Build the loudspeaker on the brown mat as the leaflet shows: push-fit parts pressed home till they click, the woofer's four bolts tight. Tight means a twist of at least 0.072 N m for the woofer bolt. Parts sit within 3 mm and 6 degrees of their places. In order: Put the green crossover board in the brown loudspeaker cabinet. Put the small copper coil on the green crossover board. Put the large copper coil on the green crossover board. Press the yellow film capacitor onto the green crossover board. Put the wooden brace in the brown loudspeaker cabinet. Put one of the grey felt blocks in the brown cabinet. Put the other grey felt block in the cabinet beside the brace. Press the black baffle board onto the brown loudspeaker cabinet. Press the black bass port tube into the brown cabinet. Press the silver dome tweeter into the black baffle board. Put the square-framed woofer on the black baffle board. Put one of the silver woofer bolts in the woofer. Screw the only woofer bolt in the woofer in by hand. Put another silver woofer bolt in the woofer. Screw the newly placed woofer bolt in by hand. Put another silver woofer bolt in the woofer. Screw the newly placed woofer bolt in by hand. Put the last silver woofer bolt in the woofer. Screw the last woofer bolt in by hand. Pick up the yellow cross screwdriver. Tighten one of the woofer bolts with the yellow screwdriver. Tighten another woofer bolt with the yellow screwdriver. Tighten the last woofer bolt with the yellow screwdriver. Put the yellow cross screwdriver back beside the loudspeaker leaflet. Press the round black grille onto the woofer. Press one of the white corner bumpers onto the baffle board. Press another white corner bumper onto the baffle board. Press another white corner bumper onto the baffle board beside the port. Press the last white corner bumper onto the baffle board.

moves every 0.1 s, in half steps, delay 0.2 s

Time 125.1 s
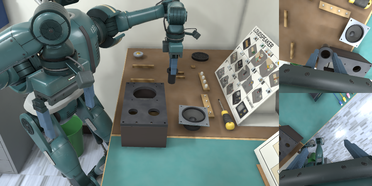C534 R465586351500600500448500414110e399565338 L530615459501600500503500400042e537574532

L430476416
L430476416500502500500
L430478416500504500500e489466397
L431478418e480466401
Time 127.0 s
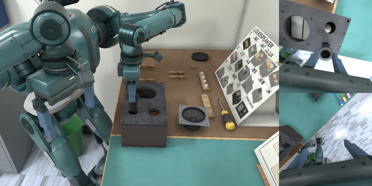C534 R465586351500600500448500414110e399565338 L496617417500600499500499400042e533566482

L502506499
L500510500
L500512500
L500512500
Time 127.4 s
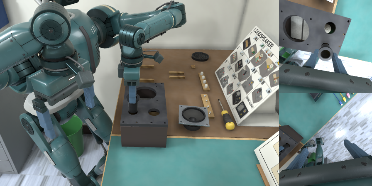C534 R465586351500600500448500414110e399565338 L496618417500600499500499400042e533567482

L500510500
L498510501
L498512501
L500512500
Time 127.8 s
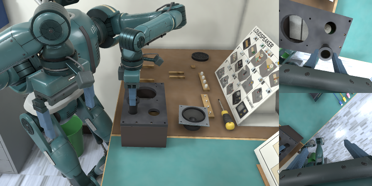C534 R465586351500600500448500414110e399565338 L496621417500600499500499400042e533568482

L502510499
L500510500
L500512500
L500512500
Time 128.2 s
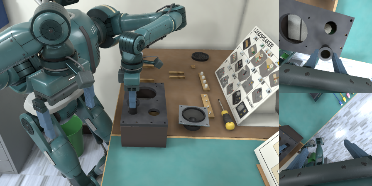C534 R465586351500600500448500414110e399565338 L496623417501600499499499400042e534569482

L500512500
L500510500
L500510500
L500512500
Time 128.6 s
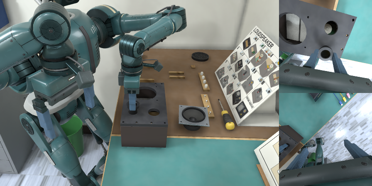C534 R465586351500600500448500414110e399565338 L496626417500600499500499400042e534571482

L500512500
L500510500
L500510500
L500512500
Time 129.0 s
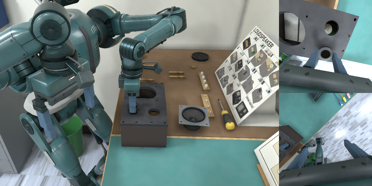C534 R465586351500600500448500414110e399565338 L496628417500600499500499400042e534572482

L500510500
L500508500
L500508500
L500508500
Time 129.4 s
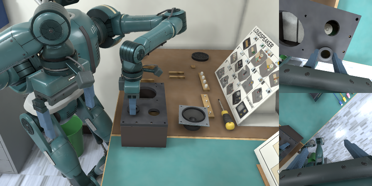C534 R465586351500600500448500414110e399565338 L496630417500600499500499400042e534573482

L500508500
L500508500
L500510500
L500512500
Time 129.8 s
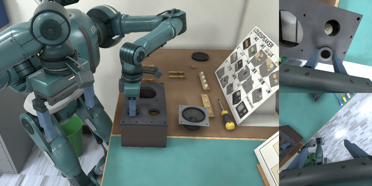C534 R465586351500600500448500414110e399565338 L496631417501600499499499400042e534573481

L500500500
hold
hold
hold
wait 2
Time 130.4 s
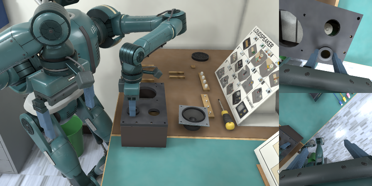C534 R465586351500600500448500414110e399565338 L496631417501600499500499400042e534574481

L500500500498500501514
L500500500498500501512
hold
hold
L500492500
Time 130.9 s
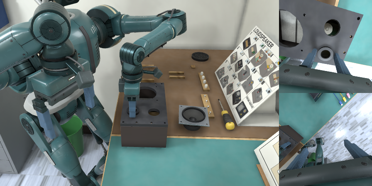C534 R465586351500600500448500414110e399565338 L496631417500600499500499400054e534574482

L501474502
L502464514
L507470543
L513484569
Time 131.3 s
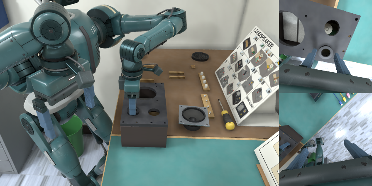C534 R465586351500600500448500414110e399565338 L496627418500600499499499400054e534571483

L516494581
L513498575
L509498557
L504500538502500499500
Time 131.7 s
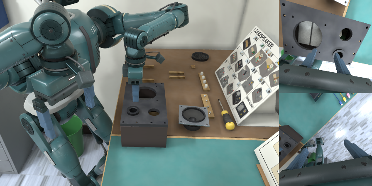C534 R465586351500600500449500414110e399565338 L499625436500600498500498400054e538571498

L501500517
hold
hold
hold
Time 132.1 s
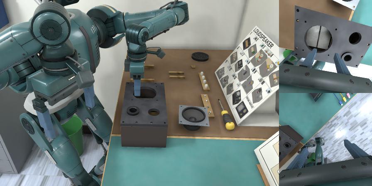C534 R465586351500600500448500414110e399565338 L499624439501600499499499400054e539571503

B498499508
B495498525
B491496542
B489495551
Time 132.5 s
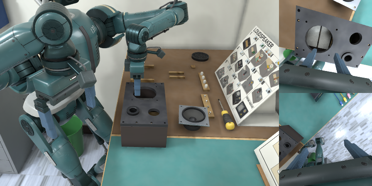C534 R468586352500600500451500413110e402565338 L499624441501600499503499400054e537571506

B489495549
B492496535
B497498517
hold
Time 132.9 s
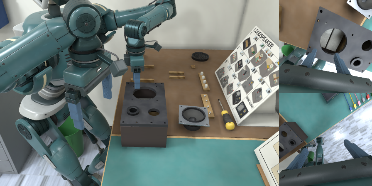C534 R478586360499600500464500407110e415565336 L497624453501600499516499401054e526571522

hold
hold
hold
hold
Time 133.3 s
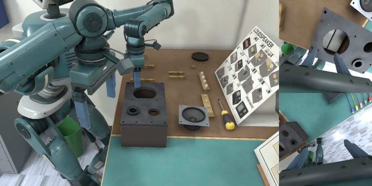C534 R479586360500600500464500407110e416565336 L498624453501600499517499401054e525571523

L508504527500500500520
L517506556
L526510583
L530512596
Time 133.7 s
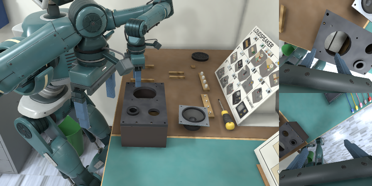C534 R479586360500600500464500407110e416565336 L499625459501600499517499401067e525572530

L531512605
L531512605
L531512605
L530512605
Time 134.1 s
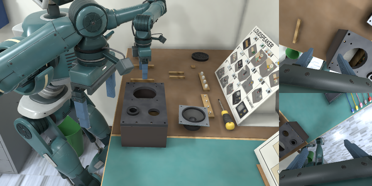C534 R479586360500600500464500407110e416565336 L507628484501600498517498401074e517577556

L522512604
L518512604
L512512605
L506512603
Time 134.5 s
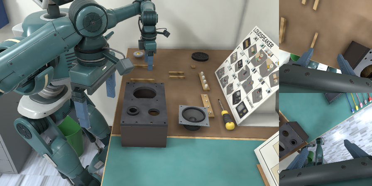C534 R479586360500600500464500407110e416565336 L511631507500600498517498401074e498583578

L500512604502500499500
L494512605
Re500500500 L486512606e380524536
L480512604e379528524
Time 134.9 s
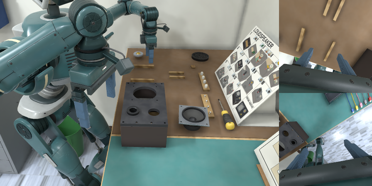C534 R479586360500600500464500407110e416565336 L510634529501600499517499401074e473587591

L474512605e379524510
L470512605503500501500e384520501
L467512604
L467514604
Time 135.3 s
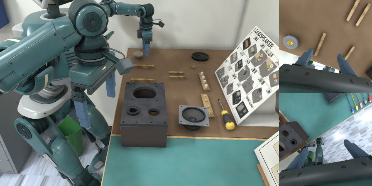C534 R479586360500600500464500407110e416565336 L504636552500600499517499401074e446593595

L467512604
L468512597
L475510578e444484484
L482506555e466482489
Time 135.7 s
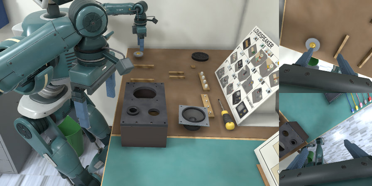C534 R479586360500600500464500407110e416565336 L497639572500600499517499401074e425594591

L491502528e487488495
hold
hold
hold
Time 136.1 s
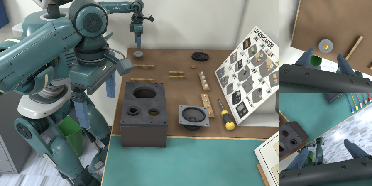C534 R479586360500600500464500407110e416565336 L495640579500600499517499401074e421591589

hold
hold
L502500499
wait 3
L502522499
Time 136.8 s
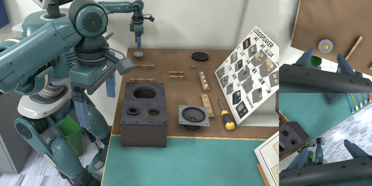C534 R479586360500600500464500407110e416565336 L495640579500600499517499401074e421591589

L504542498502500499500
L502550499
L502548499e500510500
L501542502e500510500
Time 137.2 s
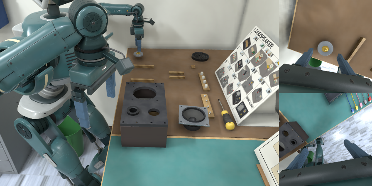C534 R479586360500600500464500407110e416565336 L496648579500600500517500401074e421591589

L500534500e502510499
L500520500e500502500
hold
L500500500
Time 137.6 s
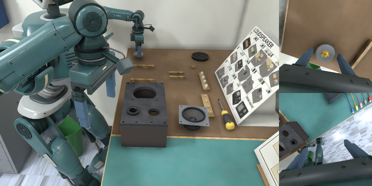C534 R479586360500600500464500407110e416565336 L496654579500600500517500401074e422593589

hold
L500500500500500500460
L500500500500500500460
L500500500500500500460
L500500500500500500460
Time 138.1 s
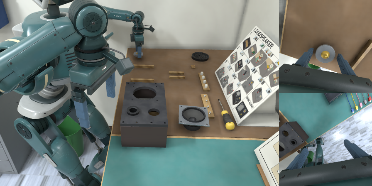C534 R479586360500600500464500407110e416565336 L496654579500600500517500401064e422593589

L500500500500500500460
L500500500500500500490
L500496500500500500490
L500472500500500500490
L501448493
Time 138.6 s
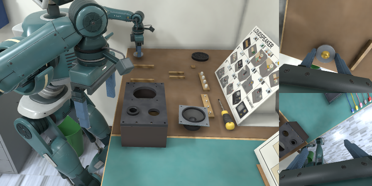C534 R479586360500600500464500407110e416565336 L496654579500600500517500401057e422593589

L506444466e511496506
L515452438500498500500e532502512
L522464415e552500517
L524474400e569498521
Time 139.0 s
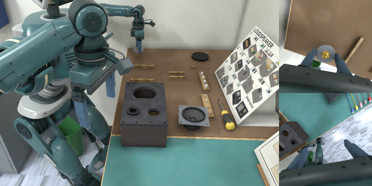C534 R479586360500600500464500407110e416565336 L498642569501600501518500402057e425592591

L524478396498498501500e588494518
L524478396e598492516
L522478397e610492508
L524478396
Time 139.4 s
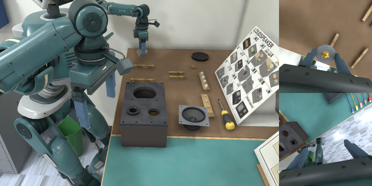C534 R479586360499600500464500407110e416565336 L503638550501600500519500402057e443591595

L526478395498498501500
L524480396
L520478396500498500500
L520478396
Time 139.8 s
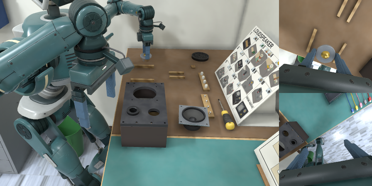C534 R479586360500600500464500407110e416565336 L508633527500600500519500402057e472588592

L519478394497498499500e617476434
L515478396
L513478397500498500500
L511480396500498500500
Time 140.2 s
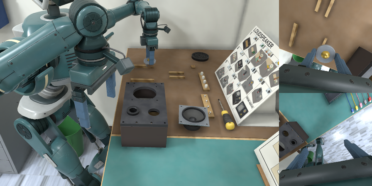C534 R479586360500600500464500407110e416565336 L512628504501600500521500402057e499583577

L508478395
L505476394497498499500
L505476394e554472393
L504478395500498500500e543468394
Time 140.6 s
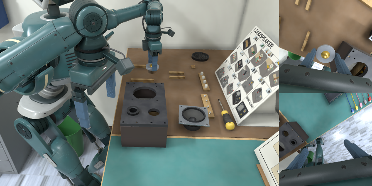C534 R479586360500600500464500407110e416565336 L515623478501600500522500403057e517579555

L501478394
L499478394498498501500
L499478394
L499478394
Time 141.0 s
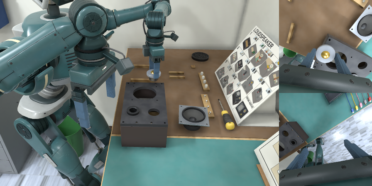C534 R479586360500600500464500407110e416565336 L515619455500600501524501403057e525573531

L499478394
L499478394499498498500
L501478394
L501484398497498499500
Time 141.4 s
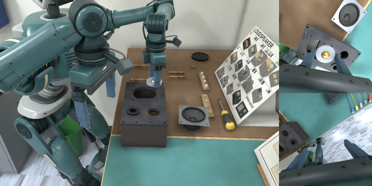C534 R479586360500600500464500407110e416565336 L515615435500600501525501403057e525569508

L501510422
L501538451
L503552479
L504548494
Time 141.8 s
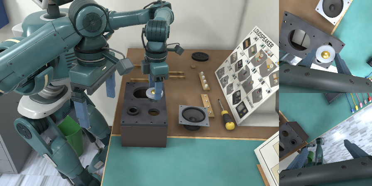C534 R479586360500600500464500407110e416565336 L515618417500600500525500403057e521570492

L503528501
L501508502
hold
hold
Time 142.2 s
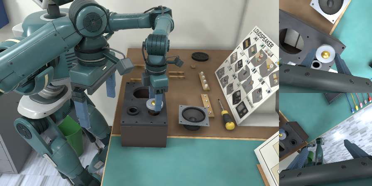C534 R479586360500600500464500407110e416565336 L515623417501600500525499403057e522573491

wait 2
L501500502
hold
L499502503
hold
L498504501
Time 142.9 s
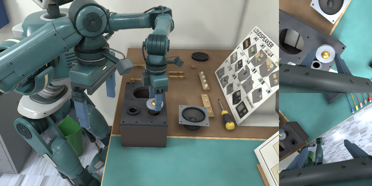C534 R479586360500600500464500407110e416565336 L515624417501600499525499403057e522573492

L500508500
L500512500
L500512500
L500510500
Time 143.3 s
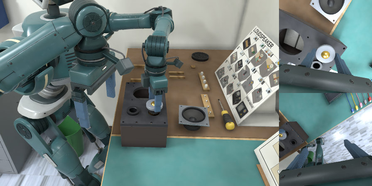C534 R479586360500600500464500407110e416565336 L515626417501600499525499403057e522574492

L500510500
L500510500
L500510500
L500510500
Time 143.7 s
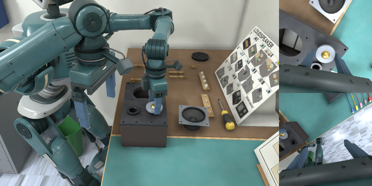C534 R479586360500600500464500407110e416565336 L515628417501600500525499403057e522576492

L500510500
L500510500
L500510500
L500508500
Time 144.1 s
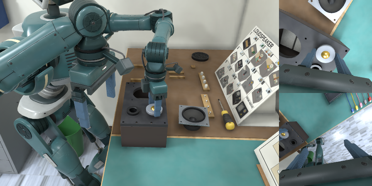C534 R479586360500600500464500407110e416565336 L515630417501600500525499403057e522577492

L500508500
L500508500
L500510500
L502498499
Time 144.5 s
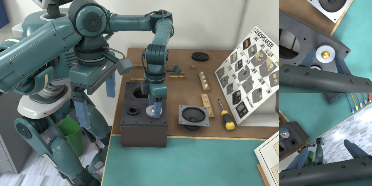C534 R479586360500600500464500407110e416565336 L515632417501600500525500403057e522577492

hold
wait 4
L503498501499500498514
L503498501499500498509
L500500500
